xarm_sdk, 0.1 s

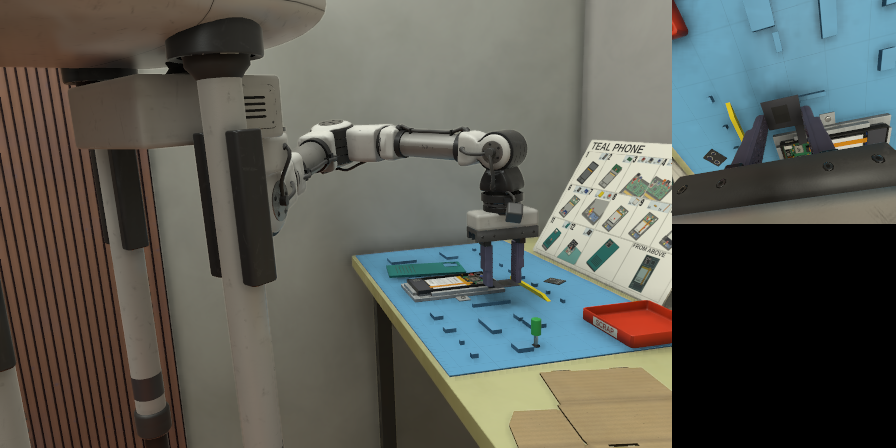R 609 -224 47, 0 0 -100, -80 60 0, 42. Base. Camera -228 -652 346, 69 69 -20, 70 -72 -6
arm.set_servo_cartesian([608.5, -224.0, 46.7, -179.7, 0.0, -126.9])
arm.set_gripper_position(325)
base.move(0.0, 0.0, 0.0)

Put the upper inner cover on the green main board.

arm.set_servo_cartesian([640.6, -175.6, 42.7, -179.7, 0.3, -126.8])
arm.set_gripper_position(295)
base.move(-0.1, 0.0, 0.0)
